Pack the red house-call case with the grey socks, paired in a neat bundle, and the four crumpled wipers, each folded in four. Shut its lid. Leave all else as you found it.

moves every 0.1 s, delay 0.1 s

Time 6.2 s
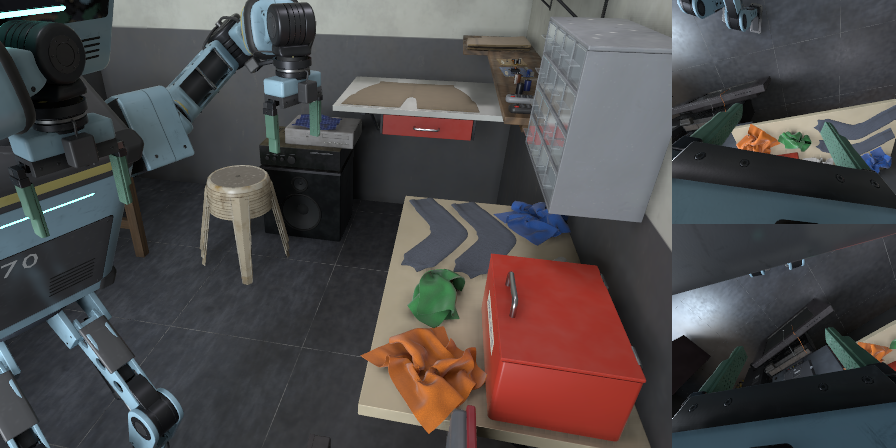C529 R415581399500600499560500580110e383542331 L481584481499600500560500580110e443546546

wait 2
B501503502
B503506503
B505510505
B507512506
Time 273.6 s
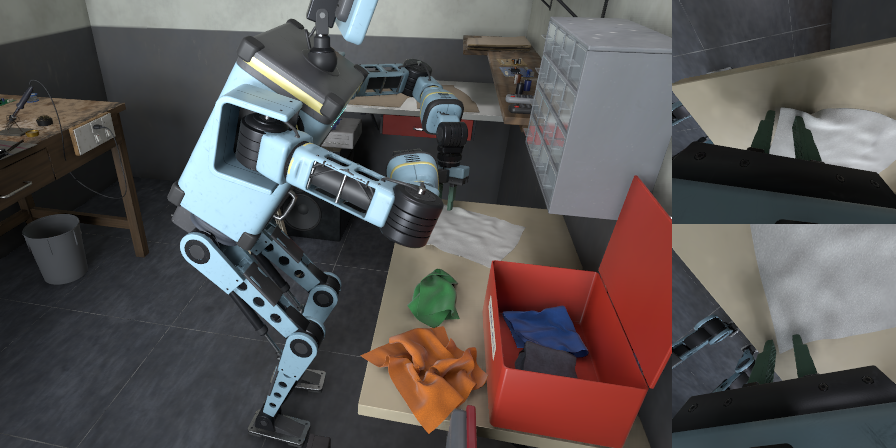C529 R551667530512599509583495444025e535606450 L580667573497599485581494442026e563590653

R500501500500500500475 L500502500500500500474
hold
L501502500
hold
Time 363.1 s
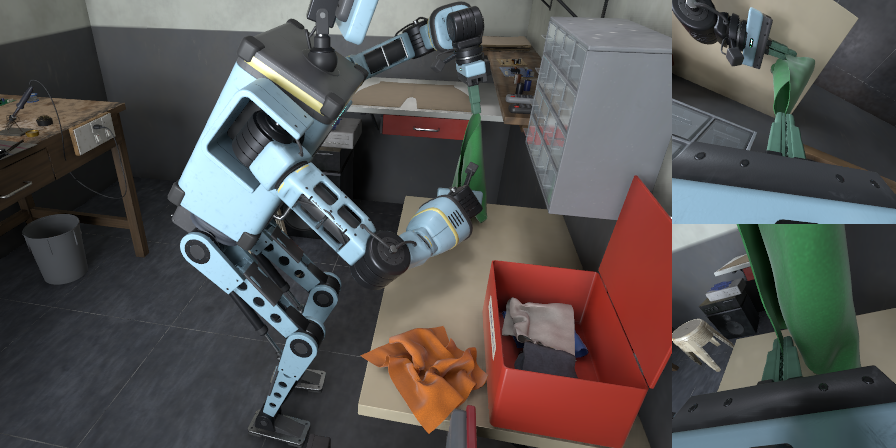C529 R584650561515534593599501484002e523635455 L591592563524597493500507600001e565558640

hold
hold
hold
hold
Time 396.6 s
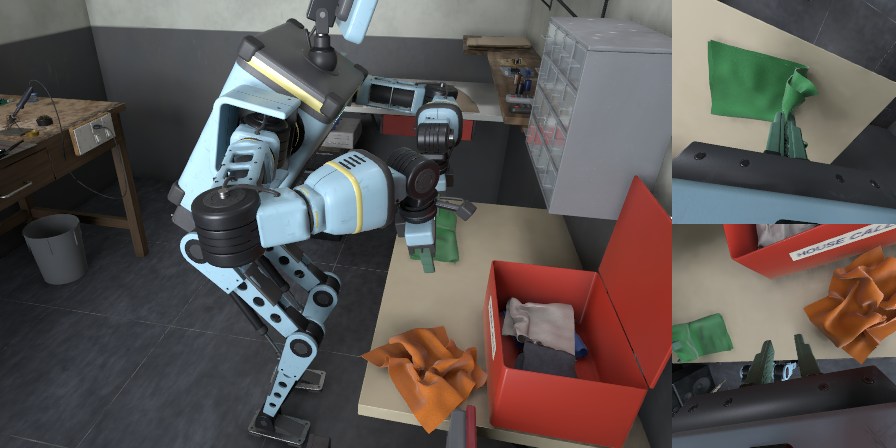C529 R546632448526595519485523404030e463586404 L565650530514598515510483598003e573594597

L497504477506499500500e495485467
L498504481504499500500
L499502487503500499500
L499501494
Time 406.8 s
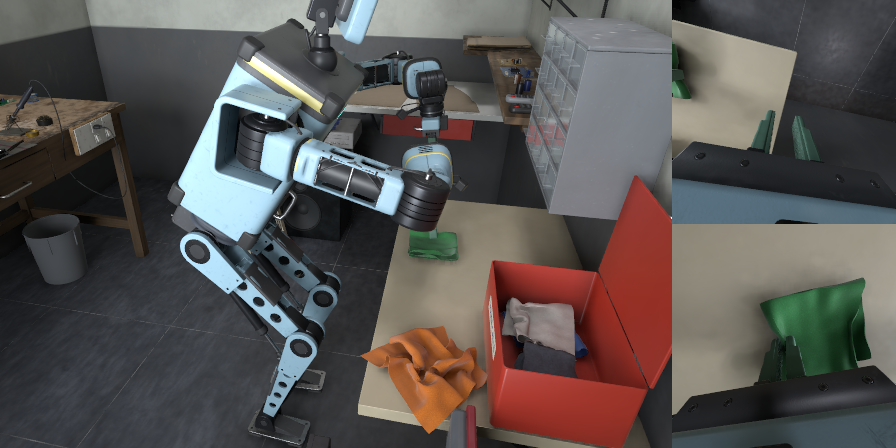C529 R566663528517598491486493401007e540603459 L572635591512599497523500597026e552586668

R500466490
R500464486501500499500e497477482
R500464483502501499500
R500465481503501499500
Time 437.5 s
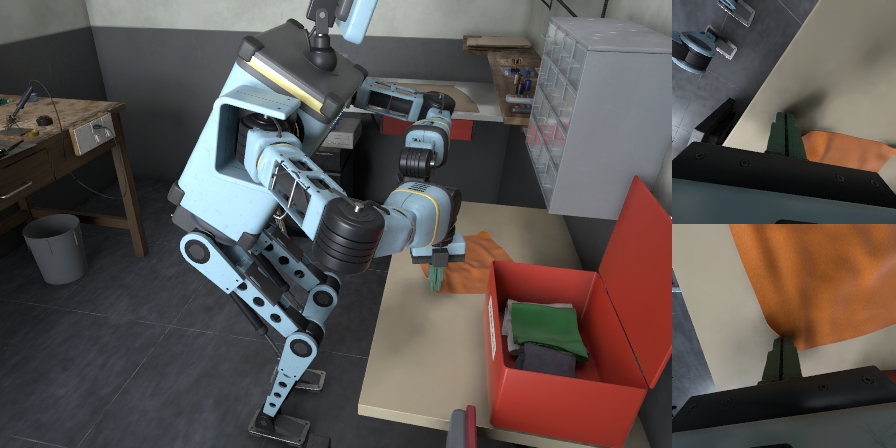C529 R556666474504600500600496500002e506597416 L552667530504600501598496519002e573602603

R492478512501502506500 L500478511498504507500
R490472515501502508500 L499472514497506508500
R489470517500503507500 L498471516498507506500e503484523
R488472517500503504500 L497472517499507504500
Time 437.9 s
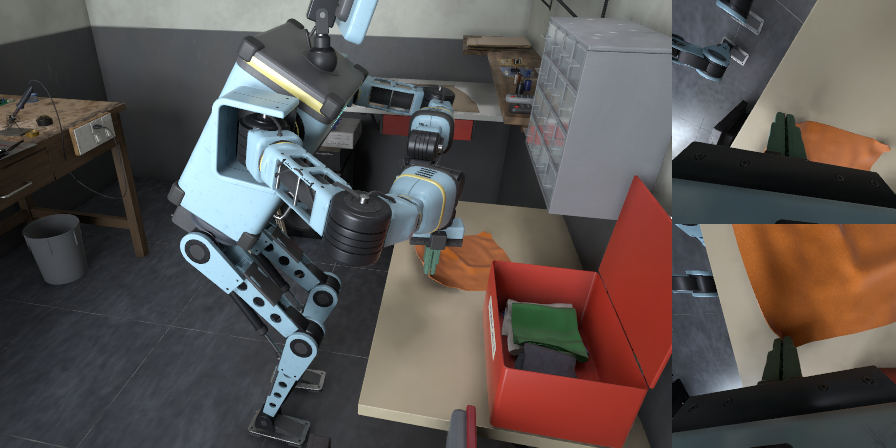C529 R552656481494600502600506496002e510594418 L552656536495600497599505511002e574597612

R487472518500503503500 L496472517499506503500
R487472518500504503500 L495472518499506503500
R487472518500504503500e509485505 L496472519499507502500
R487472518500503502500 L496472518499507502500
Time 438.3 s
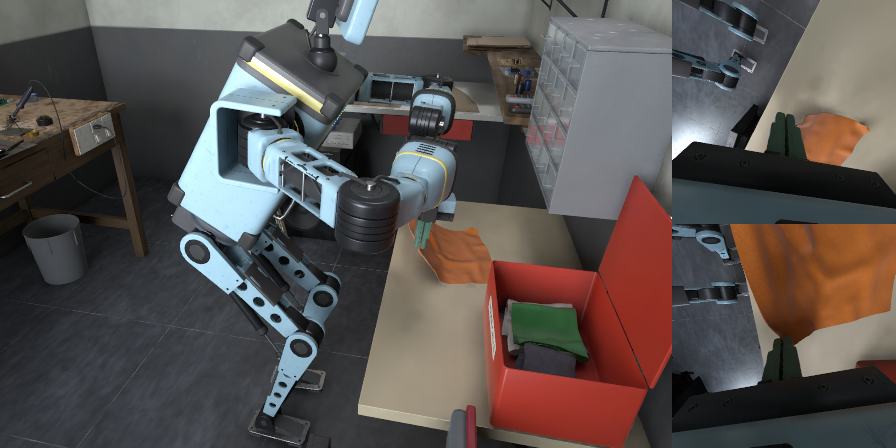C529 R547643488491600502599509491002e514588420 L550644544491599496600509501002e574591621

R487472518500503502500 L496472518499507502500
R487473517500504503500 L495473518500507502500
R488472517500504503500 L495472517500506502500
R488472516500503502500 L495471516499506502500
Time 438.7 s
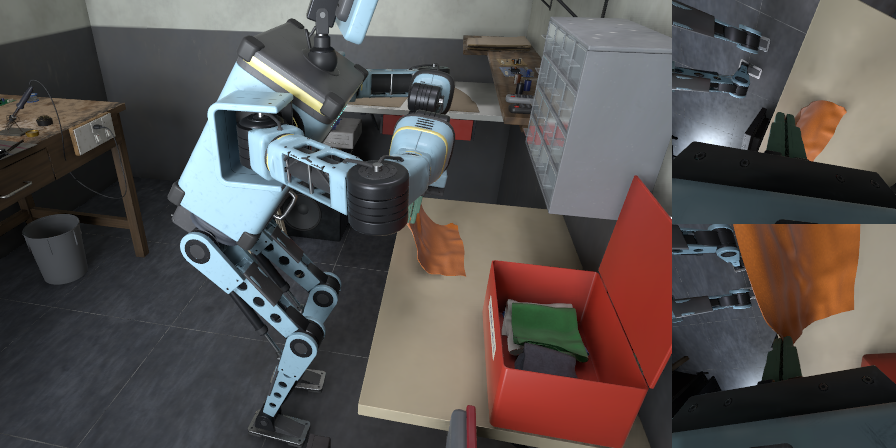C529 R541631496488599502598512486002e518583424 L548631551488599496599512491002e573586628

R488471515500503501500 L494471516499505501500
R488470515500502501500e507480509 L493471515499504501500e496483514
R488470514500502501500e508479509 L492470514499504501500e495480512
R488471514500502501500e507480510 L493470514500504501500e497490507
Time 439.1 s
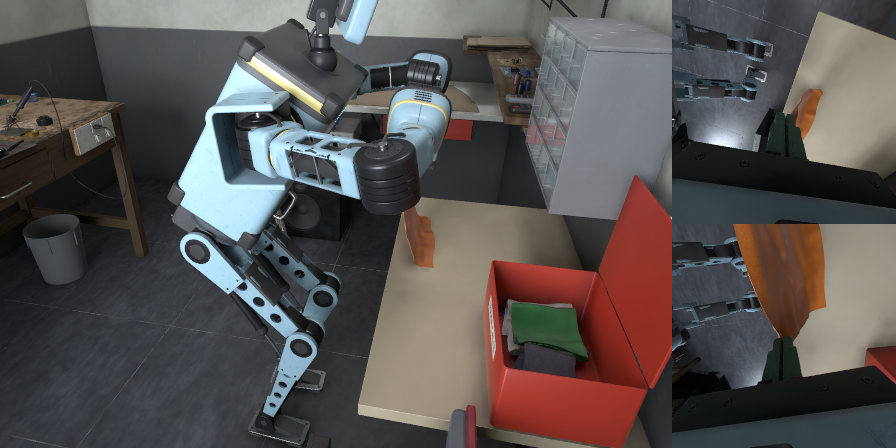C529 R536618502488599503598513482002e522574428 L545618558486599495598513484002e571579634

R488471514500502502500e505489506 L493471514500505501500e495486510
R489471513500503502500e506481512 L493472513499504501500
R491477510e504481511 L495477511499503500500
R493485507e502486508 L496485508
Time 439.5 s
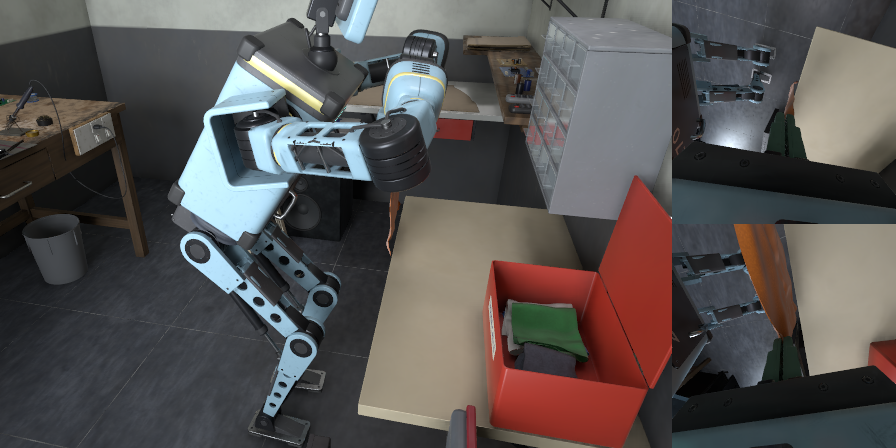C529 R532607508486599504597514479002e524567432 L542607563485599494597513478002e569573638

R497492503 L498492503500501500500
L500498501
hold
R500500500499501500500
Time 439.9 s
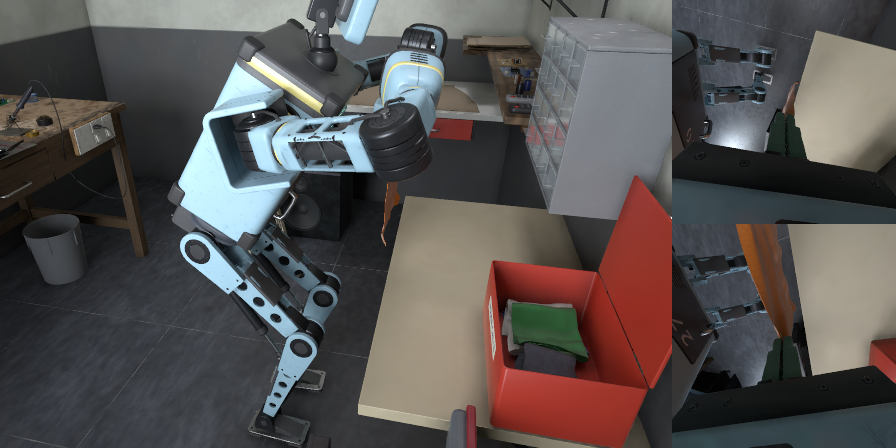C529 R531605509486599504597514479002e524565433 L542605564485599494597513478002e569572639

hold
hold
hold
hold
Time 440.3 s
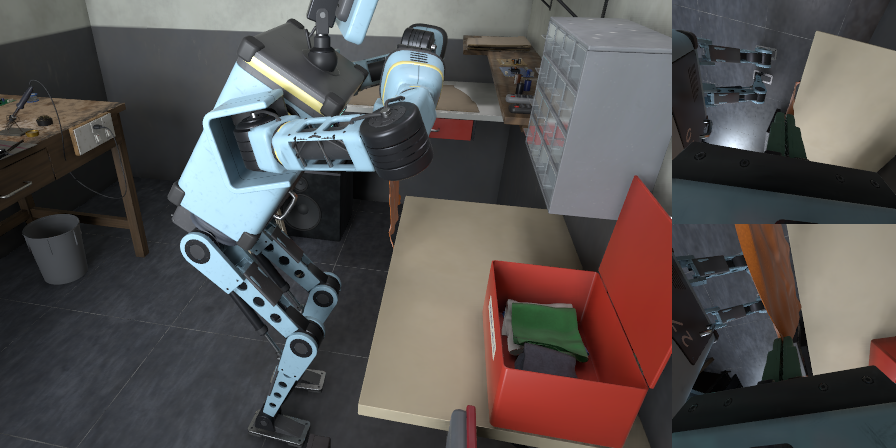C529 R531605509486599503597514478002e525565433 L542605564485599494597513478002e569572639

hold
hold
hold
hold
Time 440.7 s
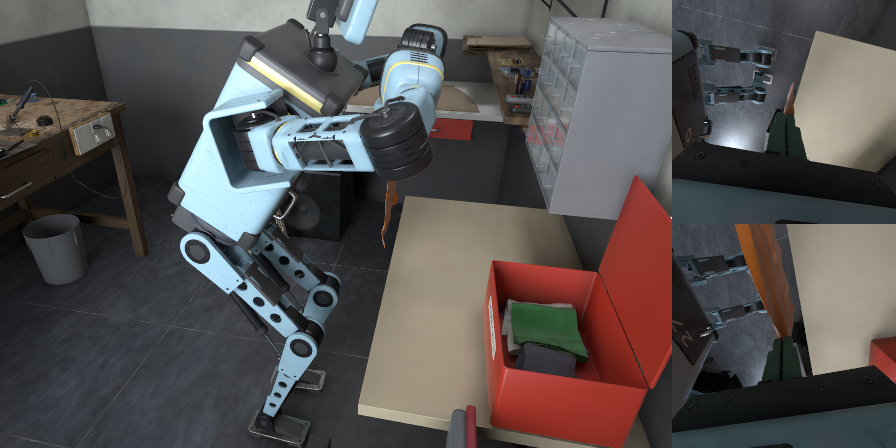C529 R531605509486599503597514478002e525565433 L542605564485599494597513478002e569572639

hold
hold
hold
hold
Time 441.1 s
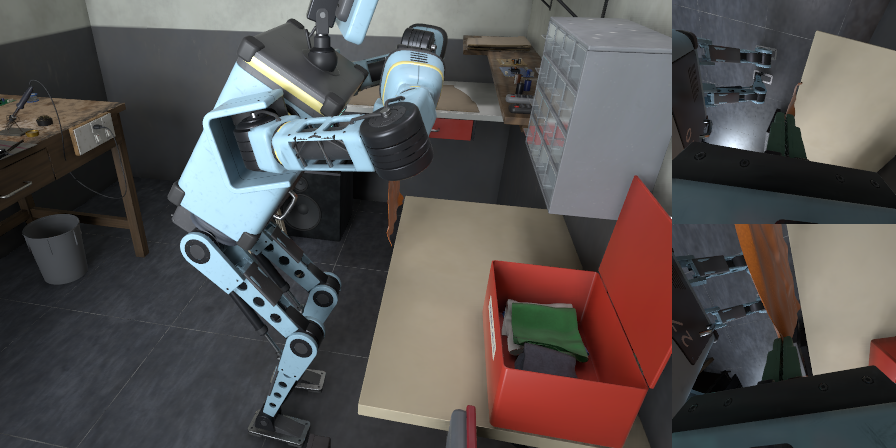C529 R531605509486599503597514478002e525565433 L542605564485599494597513478002e569572639

hold
hold
hold
hold
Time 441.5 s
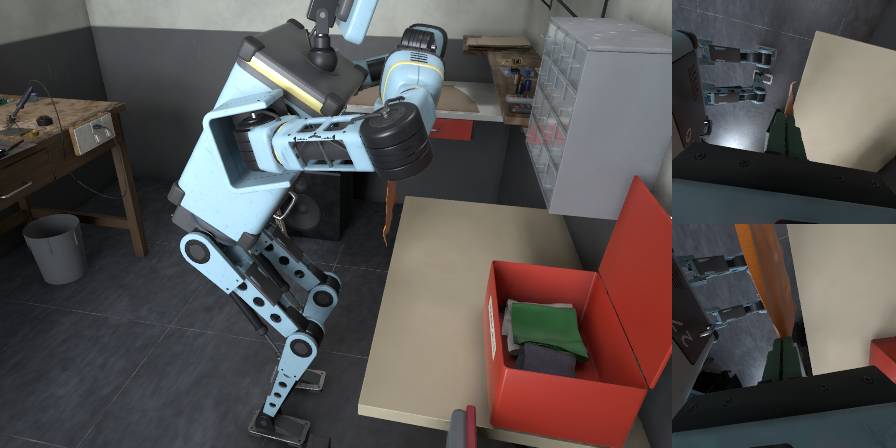C529 R531605509486599503597514478002e525565433 L542605564485599494597513478002e569572639

hold
hold
hold
hold
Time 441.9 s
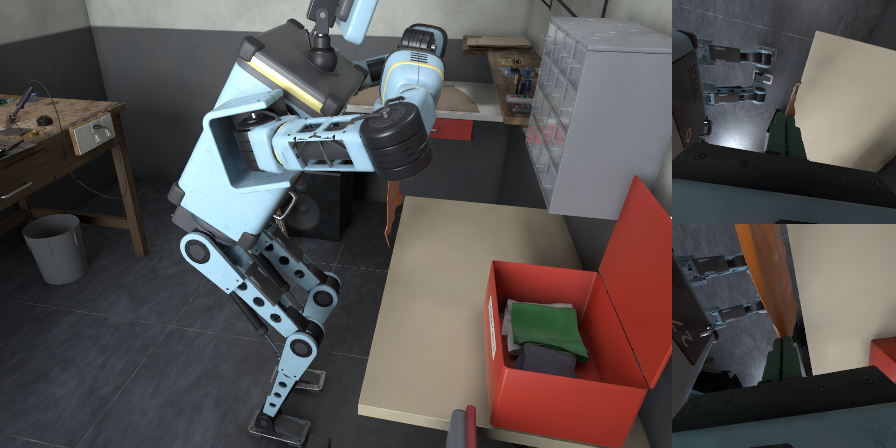C529 R531605509486599503597514478002e525565433 L542605564485599494597513478002e569572639

hold
hold
hold
hold
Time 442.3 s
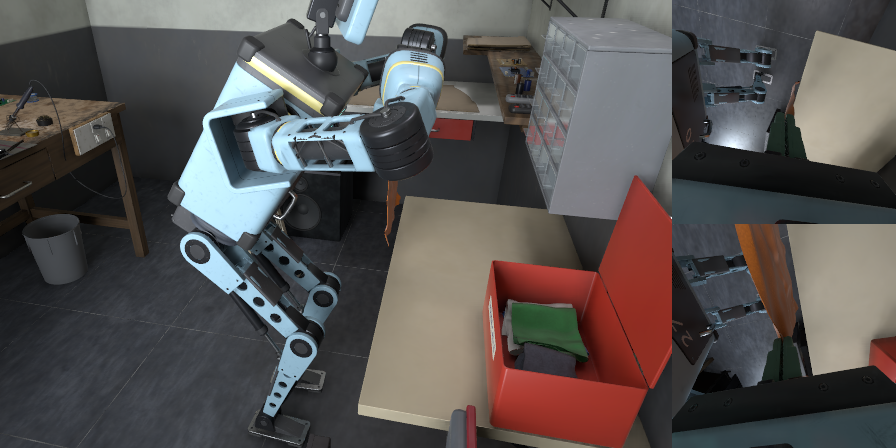C529 R531605509486599503597514478002e525565433 L542605564485599494597513478002e569572639

hold
hold
R500508500 L500508500
R500518500 L500517500
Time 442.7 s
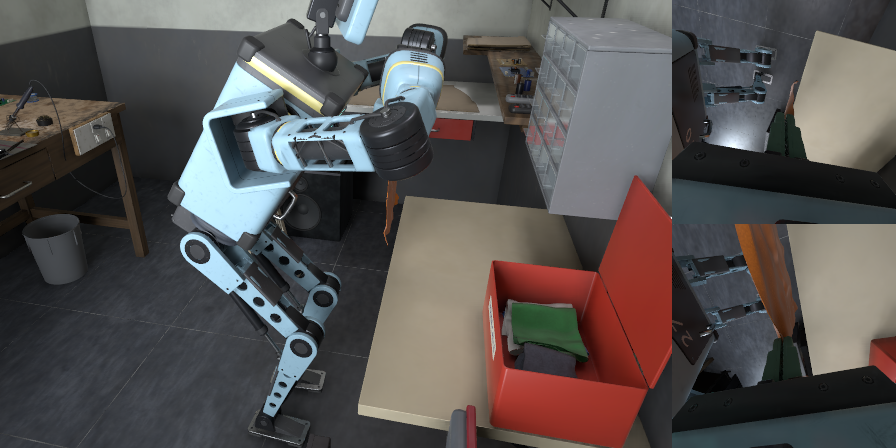C529 R531606509486599503597514478002e525565433 L542606564485599494597513478002e569573639

R499527500 L500526500
R499532500 L500532500
R504534499500500499500 L504534500500500499500
R509533498500500498500 L509533499500500498500e499515503
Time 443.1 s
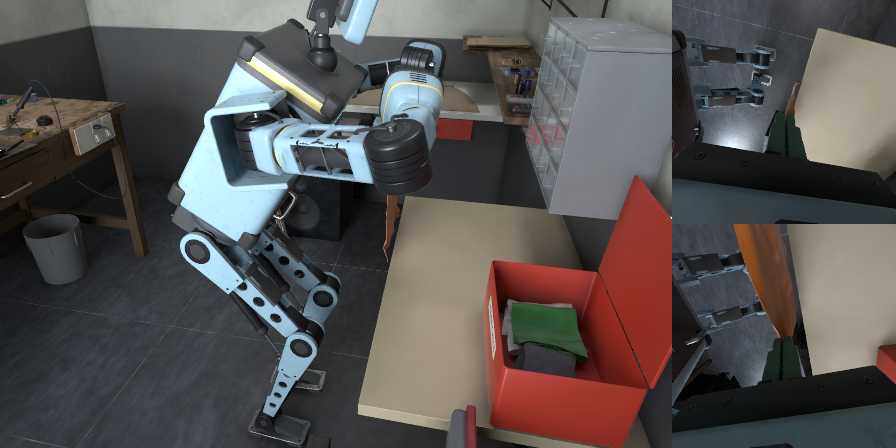C529 R531619509487599503597514478002e526573432 L542619564485599495597513478002e569581640

R514531497500500496500 L515531497499500496500
R518531496499500495500 L519530496499500495500
R519531496499500495500 L520530496499500495500
R520530496499500495500e500511499 L521529496499500495500
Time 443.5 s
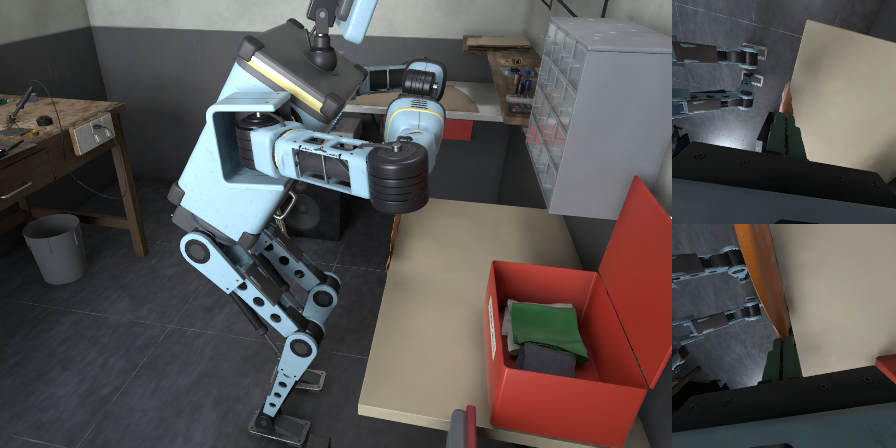C529 R538632508492600502597508479002e526581431 L550632562491599494597507478002e569588641

R524526495499500494500e500509500 L523526495498500494500
R528522494498500493500 L527523494498500493500
R530519493498500492500 L531519493498500492500
R532518493498500491500 L533517493498499491500
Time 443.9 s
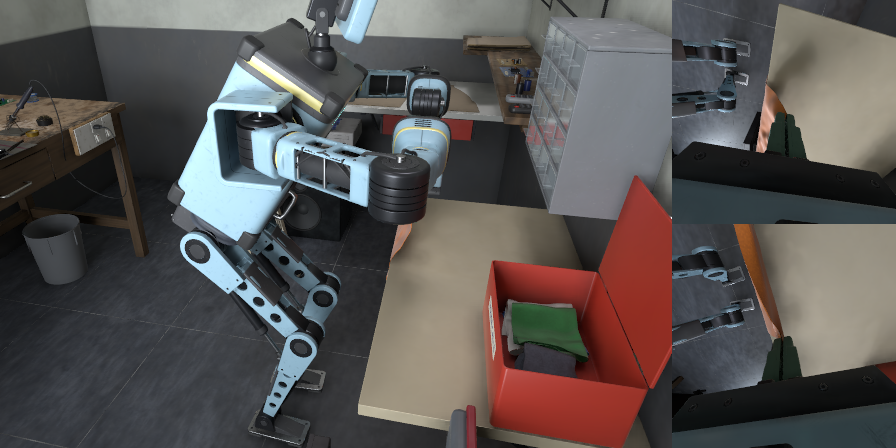C529 R550643505502600500598498479002e526585432 L561643560500600491597498478002e568593641

R533517493498500491500 L533516493498499491500
R533516493498500491500 L534516493498500491500
R534513493498501491500 L535512492498500491500e502501495
R535510493499501492500e503503504 L536509492498499491500
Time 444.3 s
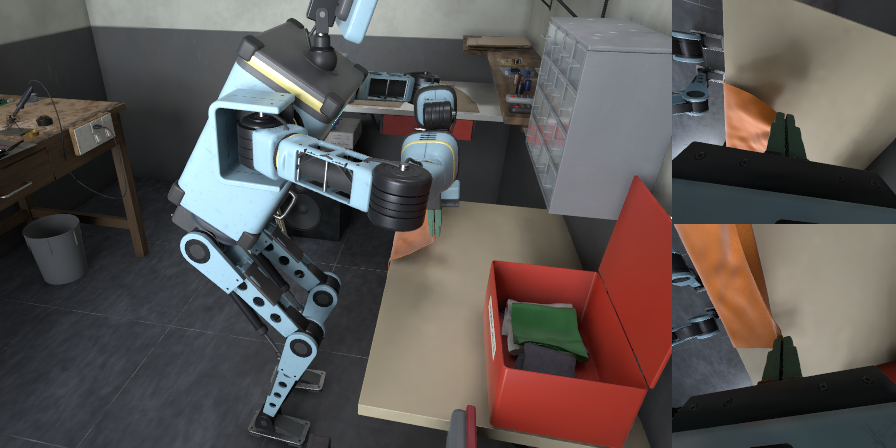C529 R564650502514599497597485479002e527589433 L575650556512599488597485478001e569595640

R537508492499500492500e503501504 L537506492498499491500
R537506492498500491500e504501505 L536506492498500492500
R535507493498500491500e504503505 L536507492499500492500
R536506493498500491500 L536506492498500491500
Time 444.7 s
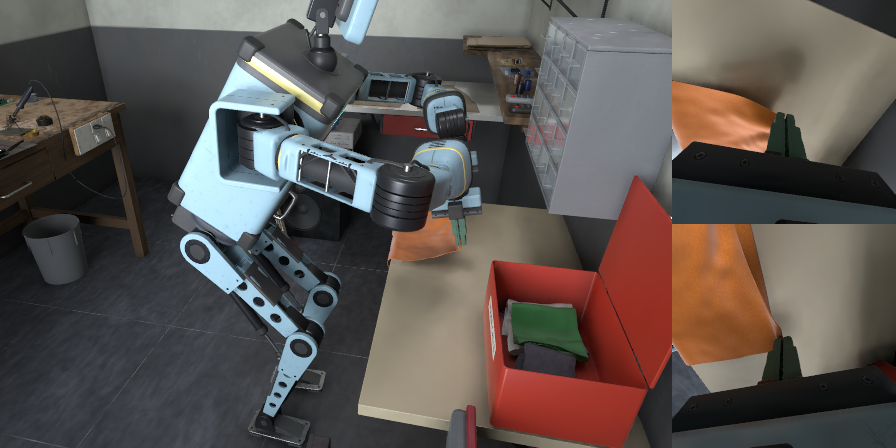C529 R579653498526596494594474479002e529590435 L590653553524596486594474479001e570596637

R537505492498500491500 L537504492498499491500
R536504492498500491500 L535503492498499491500
R529502494499500492500 L528502494498500492500
R519501496499500495500 L519501496499500495500
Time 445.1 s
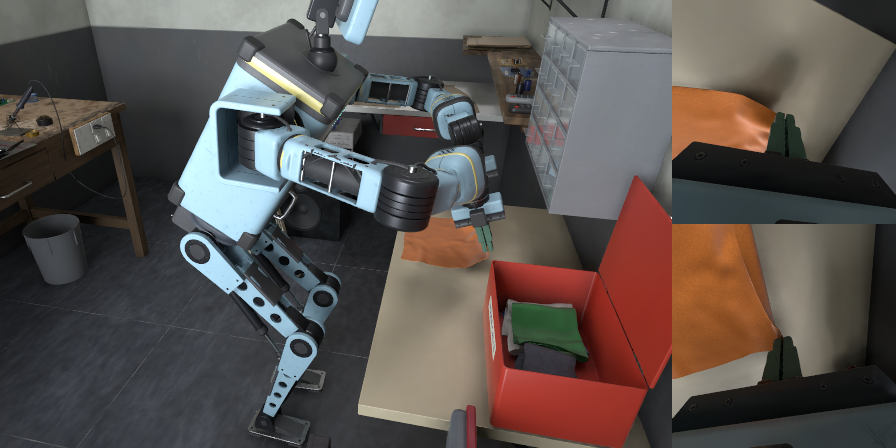C529 R594655495537593492590462480002e531591437 L605655550535592484590462481001e570598634

R509500498500500497500 L510500498499500497500
R503500500
L500500500
hold
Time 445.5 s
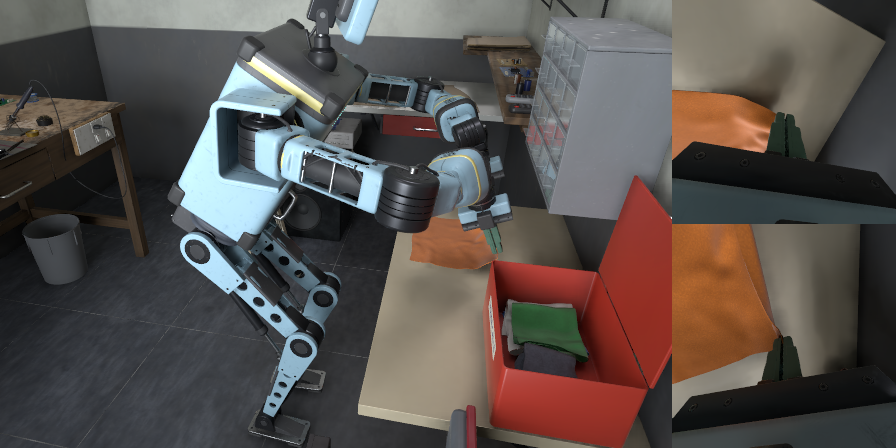C529 R596655495539592492589460480002e531592438 L607655549538591483589459481001e570598634

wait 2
R495496501 L495496501
R489492502500500501500 L489492502501500501500
R483489503 L483488503
R479487504500500502500 L479487504500500502500
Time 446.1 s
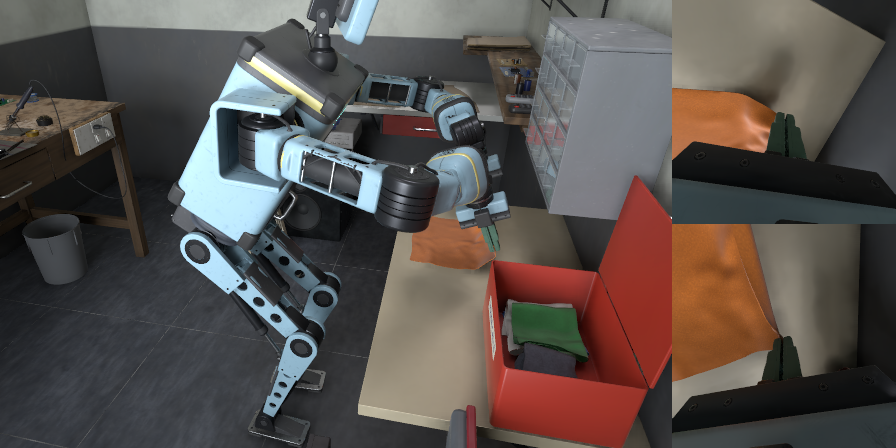C529 R593653495538592492590461480002e530590436 L604653550537591484590460481001e570597635

R477487504500500502500 L477488505500500502500
R476489505500500502500e497491495 L475490506501500502500e498493508
R474493505500500503500e497492496 L474493506501500502500e499493506
R474494505 L475495506501500503500
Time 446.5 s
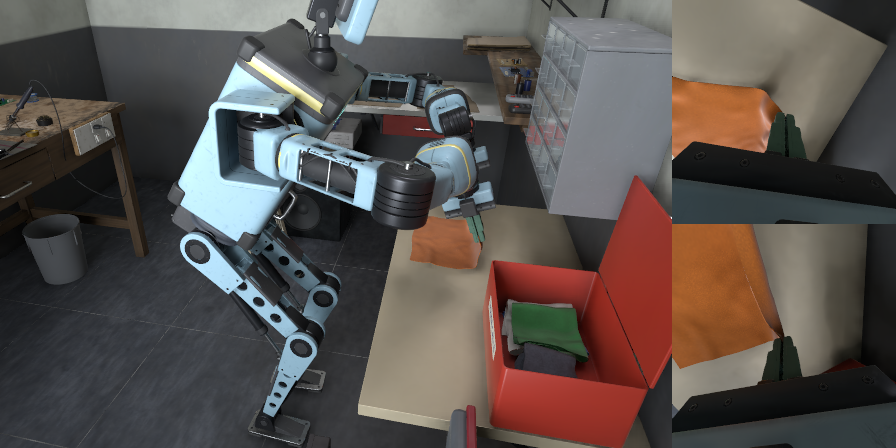C529 R583648498536593492591463480002e528587434 L594647552535592484591462481001e570594638

R474499506500500502500 L474499505
R474502506 L474502505500500501500
R474506505500500502500 L474507506500500501500
R475508505 L475509506
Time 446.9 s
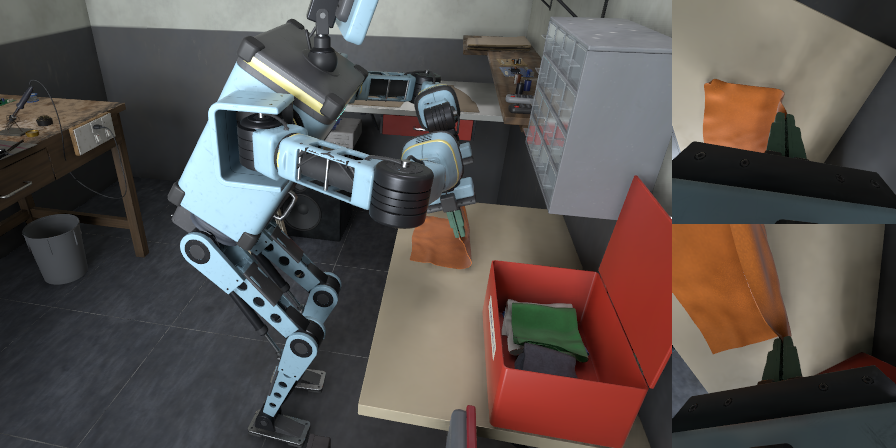C529 R572647500534594492592465480002e527588432 L583647554532593484592465481001e569596641

R476512505 L477511505
R478513504 L479513504
R483512503 L483512504
R489508503 L488509503
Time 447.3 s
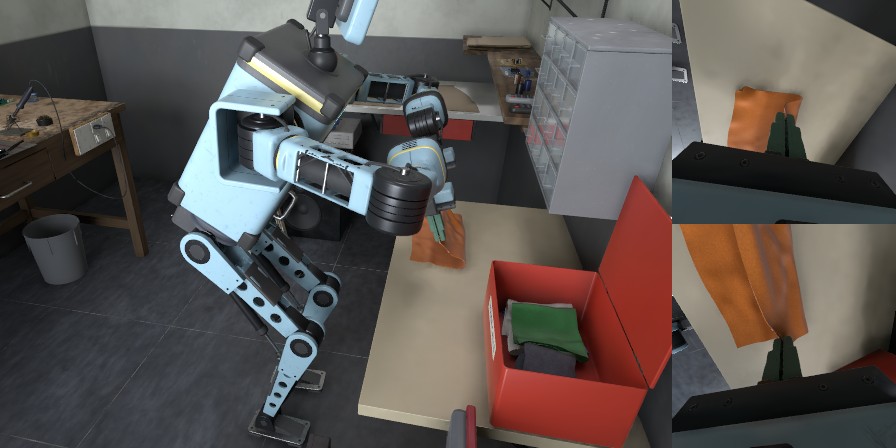C529 R562652502533594493592466480002e526591432 L573652557532593484592465481001e567599642

R494504502
L498501500
hold
L500500500
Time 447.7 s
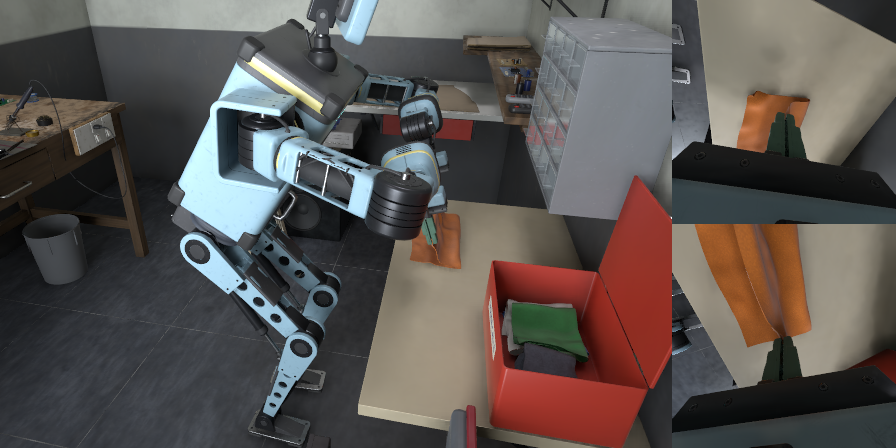C529 R560654503533594493592466480002e527592432 L571654557532593484592465481001e567600642

hold
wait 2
R497504501e500500499 L497503501
R493507502e500502499 L493507502
R488511503e500506500 L489511502
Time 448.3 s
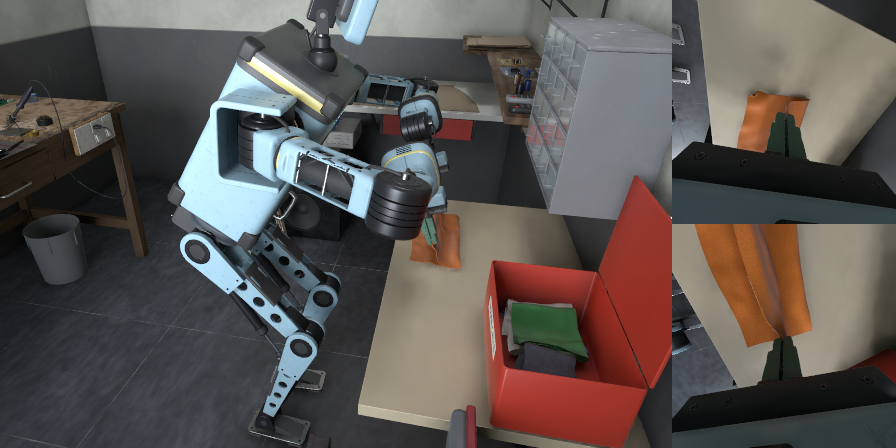C529 R559655503533594493592466480002e527593432 L570655557532593484592465481001e567601642

R486513504e501509502 L486514503
R487516503e500511501 L487516503
R489517503e500511501 L489517502
R492513502 L492513501
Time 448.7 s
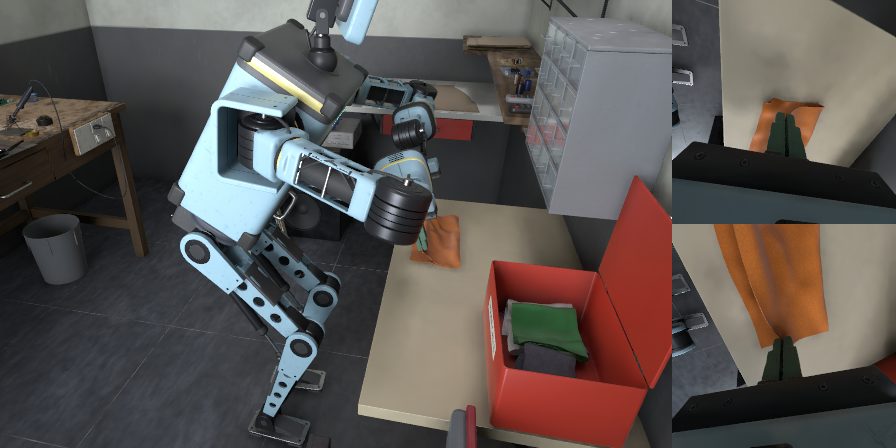C529 R553661504533594493592466480002e527597433 L564661559532593484592465481001e566605642

R494510501 L494509501
L497505501
R499501500501500500500
R500500500
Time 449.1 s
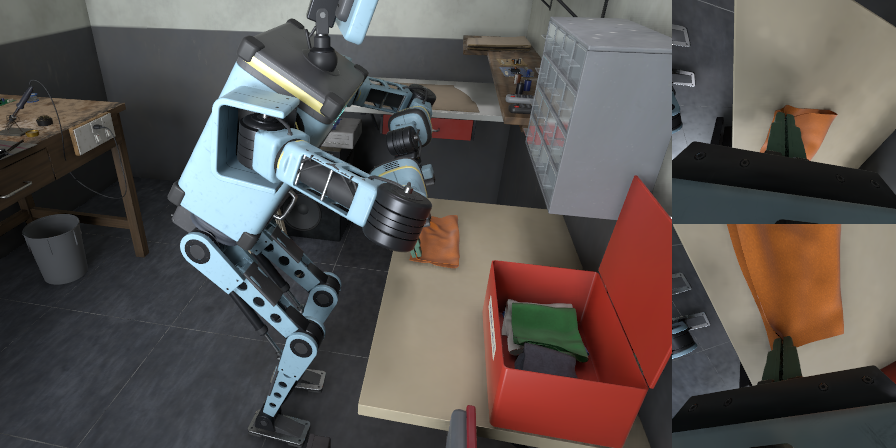C529 R551664505533594493592466480002e526599434 L562664559532593484592465480001e565607642

hold
R500500500500500500522 L500500500500500500523
L499499500
R499499501
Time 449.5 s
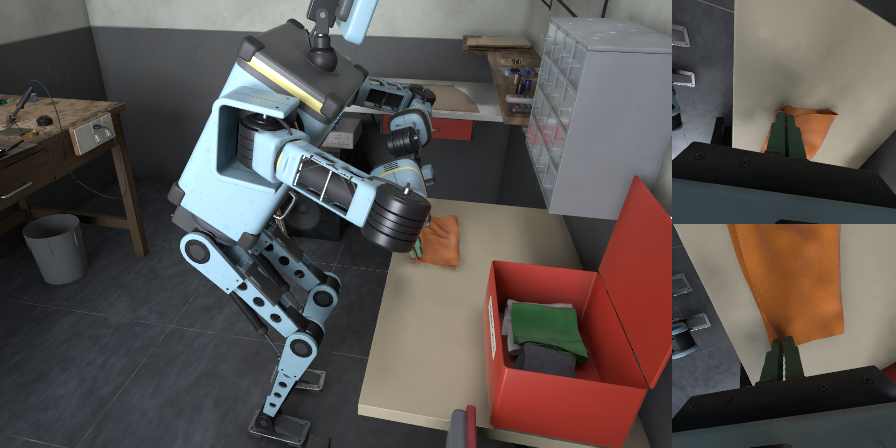C529 R551664505533594493592466480019e526599433 L562664559532594484592466480013e565607642

R498498501 L498498501
R498498501 L498498501
R498498500
hold
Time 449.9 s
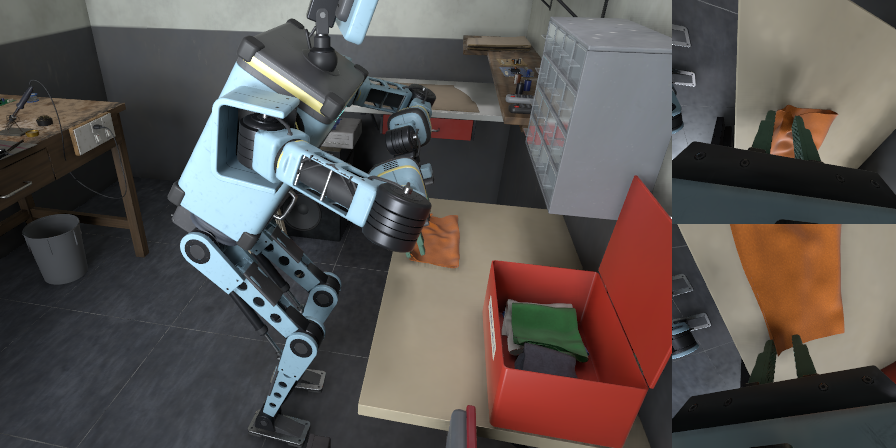C529 R550664505533594493592466480024e526599433 L562664559532593484592465481024e565607642

hold
hold
R498491500501502501510 L497490501500498503516e503491500
R495482498503504503500 L495482502500496505500
